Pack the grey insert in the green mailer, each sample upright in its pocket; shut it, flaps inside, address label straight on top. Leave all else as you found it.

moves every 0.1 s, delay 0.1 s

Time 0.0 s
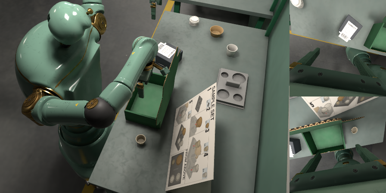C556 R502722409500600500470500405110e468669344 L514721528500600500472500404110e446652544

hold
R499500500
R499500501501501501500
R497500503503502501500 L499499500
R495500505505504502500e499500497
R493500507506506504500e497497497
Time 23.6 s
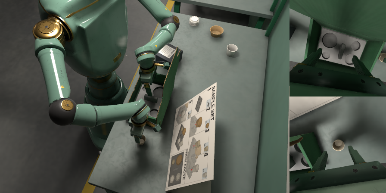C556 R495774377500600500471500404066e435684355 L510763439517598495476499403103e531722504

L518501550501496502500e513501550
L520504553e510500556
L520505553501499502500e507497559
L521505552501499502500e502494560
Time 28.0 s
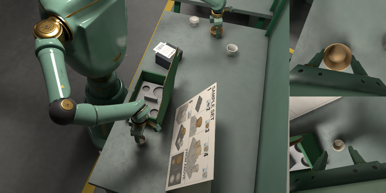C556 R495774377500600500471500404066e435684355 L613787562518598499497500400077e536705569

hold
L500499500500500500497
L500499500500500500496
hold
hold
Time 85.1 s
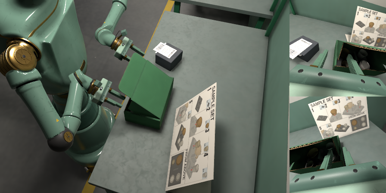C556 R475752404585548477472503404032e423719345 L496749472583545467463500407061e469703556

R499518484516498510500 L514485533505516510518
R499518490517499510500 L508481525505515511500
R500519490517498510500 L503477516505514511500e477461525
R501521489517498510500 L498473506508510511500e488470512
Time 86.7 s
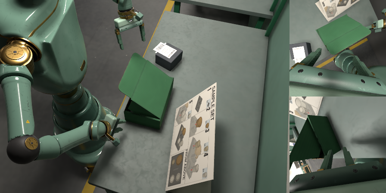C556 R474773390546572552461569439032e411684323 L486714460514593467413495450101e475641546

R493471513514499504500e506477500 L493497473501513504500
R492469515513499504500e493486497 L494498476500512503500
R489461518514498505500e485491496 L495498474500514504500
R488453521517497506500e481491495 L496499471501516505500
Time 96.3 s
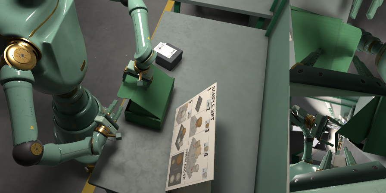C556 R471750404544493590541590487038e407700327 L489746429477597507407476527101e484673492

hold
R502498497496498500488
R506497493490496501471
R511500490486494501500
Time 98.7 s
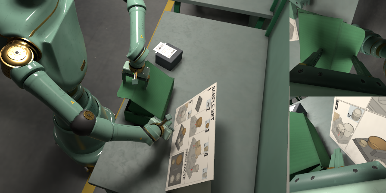C556 R530781397548565560578501437000e447700353 L488748430493600502404493528091e485670495

L505515498495500483483
L511513497494500483500
L515508496494500483481
L517505495495500485500
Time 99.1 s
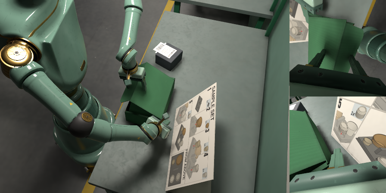C556 R528781397548564559577500437000e446700352 L491753429518598494406519528061e485668496

L515505495497500488497
L511503496498500492500
hold
hold
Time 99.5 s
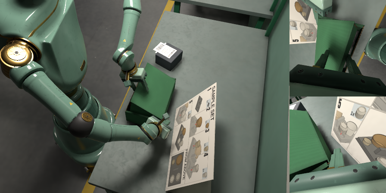C556 R528781397548564559577500437000e446700352 L496755427532594490410534528053e485669495

hold
L500506501498500495500
L498512502497501490503
L495517503497501488500
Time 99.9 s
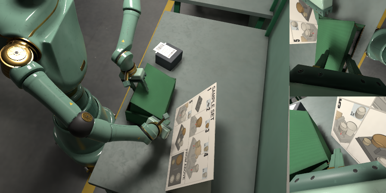C556 R528781397548564559577500437000e446700352 L496756428536593489412538527054e485669495

L493517503497500490504e498509493
L493511503500500499500e499504496
L493504503503500509505e500499500
L492500503505500516500e501498504
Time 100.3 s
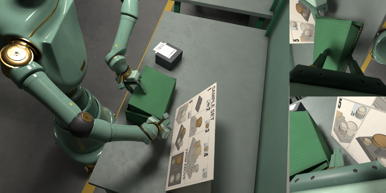C556 R528781397548564559577500437000e446700351 L493762429542590487415544527066e484672493

L490500503506500518500
L491506503506500519500
L493513502505500518500
L495515501504500514500
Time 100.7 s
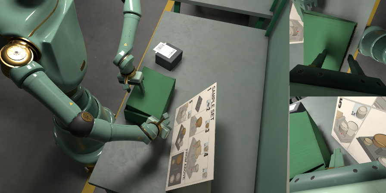C556 R528781398548564559577500437000e446700352 L489764430515599495406515530066e484674495

L497513501503500509500
L498511501
L498511501
L499507500
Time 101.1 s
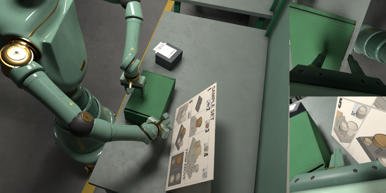C556 R528781398548564559577500437000e446700352 L488768430507600498405507530066e484678494

hold
hold
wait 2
R500493490 L499488501
R501484480 L500475504499501500481
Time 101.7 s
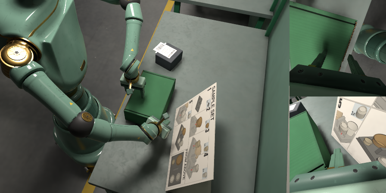C556 R528781397548564559577500437000e446700351 L488769430507600498405507530066e484678494

R500471475497499502500 L505470515497503495500
R498463478493496505500 L509474528496506489478
R491463489490495507500 L514478539495508487500
R481469501488494509500 L517481544494508488500
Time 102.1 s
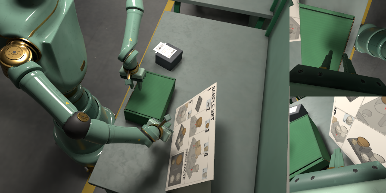C556 R528771388545569557579500438000e446689346 L490759436515599494407516534029e486670503

R474478510486494510500 L517485542492508489500
R470484516485495510500e513450514 L517489538490509490500
R467487519485495511500e511455518 L518491538489510490500
R466486519485494511500e508460518 L520492541488510490500
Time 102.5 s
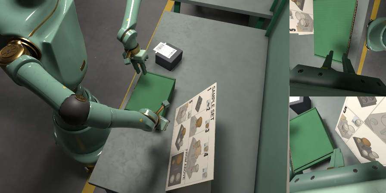C556 R519760391531583546583499445000e450667347 L497752453529593479417536542029e487666527

R467483516484493509500e503466514 L521492543488510490500
R469482513484492507500e501470513 L521494545488510490500
R471479510485491507500e500472513 L520497544488510490500
R472479508485490507500e501474516 L518500544488509490500
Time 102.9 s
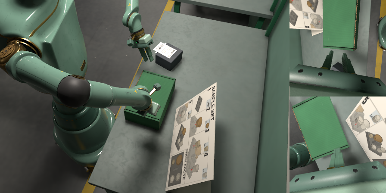C556 R505753398517594528588498453000e451651354 L506749471538583458430555546029e477670557

R473481505485490507500e501475518 L516503544488508489500
R474485502486491507500e502480518 L515507544488506487500
R477490498487493506500e501485513 L512511542488505486500
R480495496490495504500e501491509 L509514540488505486500
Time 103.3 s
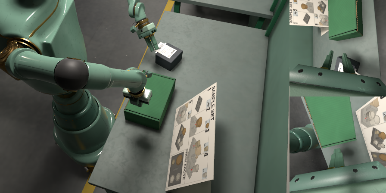C556 R494746400505599509594498465000e451641360 L513750490544567440446573542029e460676576

R488499497494497502500e500496504 L506516538489505488500
Re500498502 L504516535491504489500
L503516533490504489500
L501518535488504488500
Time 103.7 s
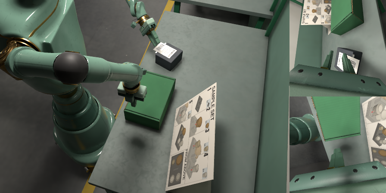C556 R489745399502600499595498470000e451638362 L516757506549548428464587533029e446688584

R499500500 L497522537487505489500
L494526537486506490500
L492525532488506493500
L492519523490505495500
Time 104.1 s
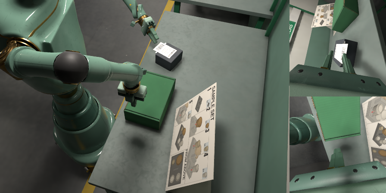C556 R489744399502600499595498470000e452638362 L516766522549527417481596519029e442699582

L494511513494503497500
L498504504497501499500
hold
hold
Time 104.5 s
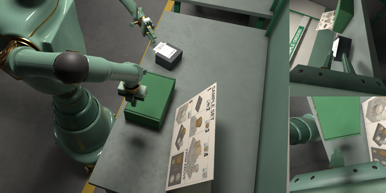C556 R489745399502600499595498470000e452638362 L513772529546516412487598511029e444707578

hold
hold
L503498490500499500500
L508497480
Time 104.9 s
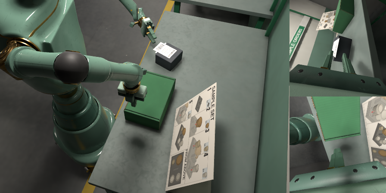C556 R489745399502600499595498470000e452638362 L514772528546516413486598511029e444707578

L510498476500499500500
L511500477
L510501479500499500500
L509501483
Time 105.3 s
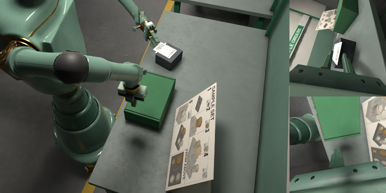C556 R489745399502600499595498470000e452638362 L518772519547516413486598510029e446708576

L505501490
hold
hold
L499500500500500500471
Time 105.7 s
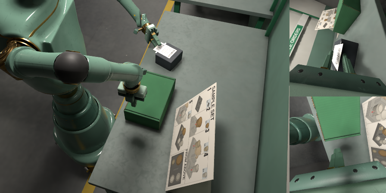C556 R489745399502600499595498470000e452638363 L520772515547516413486598510029e447710574

hold
hold
hold
hold
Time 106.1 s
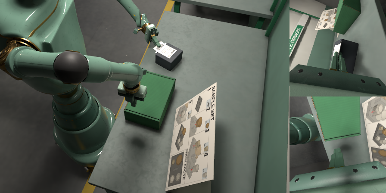C556 R489745399502600499595498470000e452638363 L520772515547516413486599510000e447710574

hold
R504498508500500500531e503505501 L500488499e501488507
R509496517500500500540e507511503 L500474499
R515499522500500500528e511516506 L500460498
R521503525500500500500e515524509 L498454495
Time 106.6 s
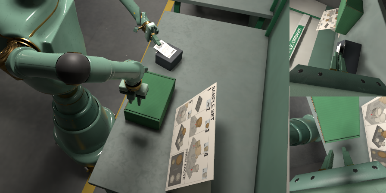C556 R491744402501600499595498470040e453640363 L520767515548516413486598510000e447705577

R528508529e519533514 L495463478500498500500
R534509534e521532525 L492478460500495500500
R536507537e520526534 L490489451500495500500
R534502538 L489493449500496499500
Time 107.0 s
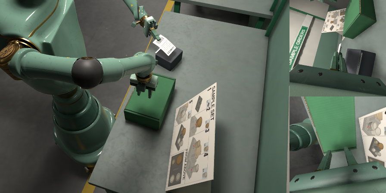C556 R502747415501600499595499470041e461652370 L518752506551516415485598510000e444698582

R527500533 L489496449500497499500
R519499524 L488498448500497500500
R509500513 L488500447
R503500504 L488501447500498500500
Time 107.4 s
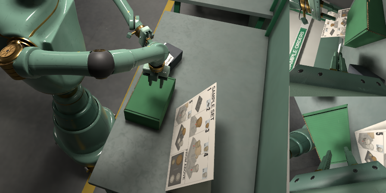C556 R514747429500600499595499470041e466659384 L514751483555516418485598510000e442709577

L487501448500497500500
L486500450500494500500
L486499452499489500500
L486501454500485500500
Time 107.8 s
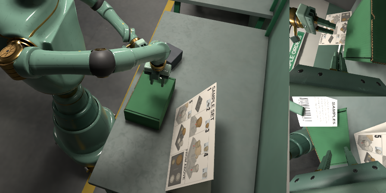C556 R515747430501600499595499470041e466660386 L508751461558516420485598509000e429735559

L486505454500486501500
L486508455500489501500
L488509463500493500500
L490508474
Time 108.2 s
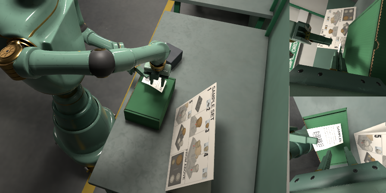C556 R515747430501600500595499470041e466660386 L503753441571516432483598506000e405749522

L494505486
Le495499491
hold
hold
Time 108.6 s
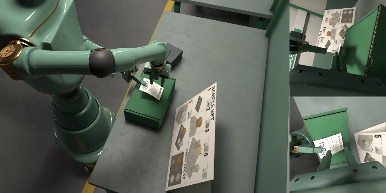C556 R515747430501600499595499470041e466660386 L500755434573516434484599505000e401749513

hold
R499505500500501500500 L497508498500501500500
R498510499 L495515496500503500500
R497512499500502500500 L496518497
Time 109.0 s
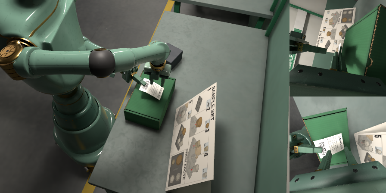C556 R515748430501600500595499469041e466660386 L500756434573516433484598505000e401749513

R497512499 L498517500
R497512499500502500500 L498516501
R498512499 L498514501
R499516500500501500500 L499508500
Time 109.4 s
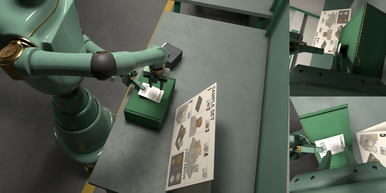C556 R514753429501600499594499467041e467663385 L499764433572516432484598506000e403750516

R499520500 L499503500
R499523500
R500525500
R500521500
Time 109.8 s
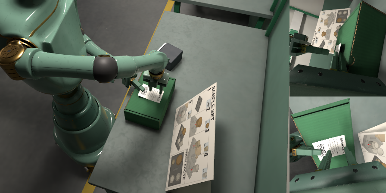C556 R513762429501600499594499466041e467669387 L498766433572516432484599506000e404750517

R500515500
R500511500
R499510500
R499508500
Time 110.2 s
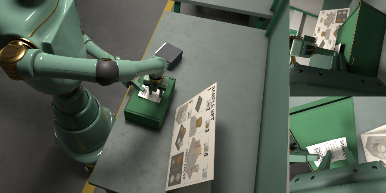C556 R513769429501600500594499466041e468675388 L498766433572516432483598506000e404749517

R499508500
hold
hold
L500493500500500499513
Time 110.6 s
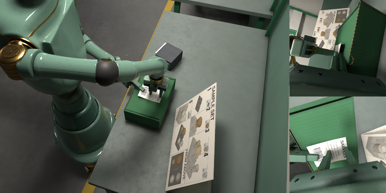C556 R513769429500600500594500466041e468675388 L498767433571517432483598506000e404749517

L499489500
L491490503
L484493508499500499509
L485490517
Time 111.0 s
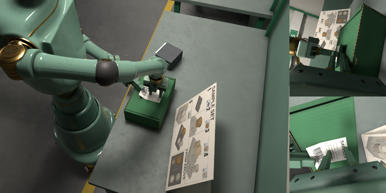C556 R513769429501600500594499466041e468675388 L497764434571516432483598506013e401749517

R500504500 L490485525500500500512
R499497500 L494480532
R497489499500500501525 L496478534500500500506
R489487497 L497481529
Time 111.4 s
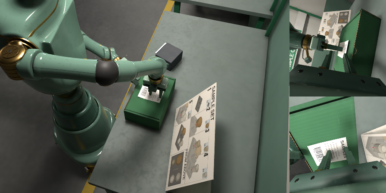C556 R513769429502600499594498466041e468675388 L491758444572516432483598506034e395748526

R481492494500500500519 L498487520
R482500493e497497483 L499494509
R488506495e497507486 L500498502
R494510498
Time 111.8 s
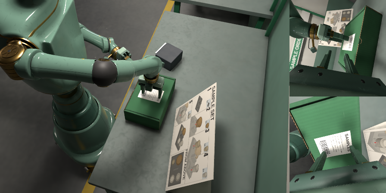C556 R507766427502600499594498466074e467670382 L490752453571516432483598506040e394746534

R498510499
R499506500
R500501501
R500493502
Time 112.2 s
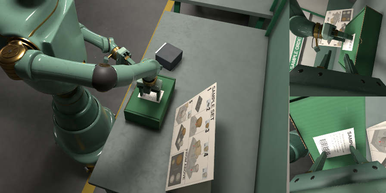C556 R506770426501600499594498466075e466673381 L490752453571516432484598506040e394746534

R502486505
R505488515
R508495524
R507503521
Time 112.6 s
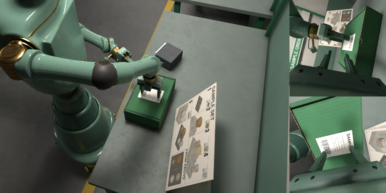C556 R507766429501600499594498466074e467671383 L491752453572516432484598506040e394746534

R505507513
R502509506
R500510502
R500507500
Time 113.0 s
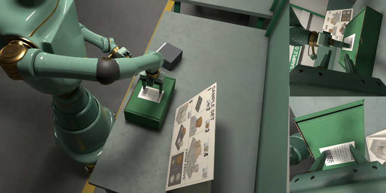C556 R509768436501600499594499466074e468675390 L491752453572516432483598506040e394746534

R500501500
R500491500
R500480499500500500506
R500467496
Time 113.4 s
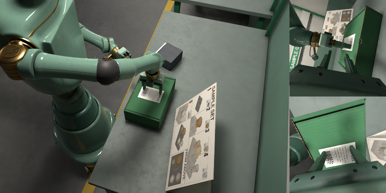C556 R509767436501600499594499466074e468673389 L491752453571516432483598506040e394746534

R499460492500500500513
R500457490
R500460490500500501516
R500468492
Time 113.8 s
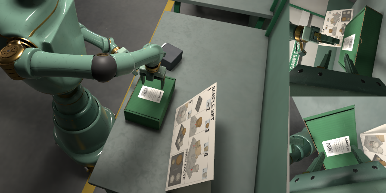C556 R510753433502600499594498466087e467664385 L491752453571516432484598506040e394746534

R500478495
R500489497500500500500
hold
hold
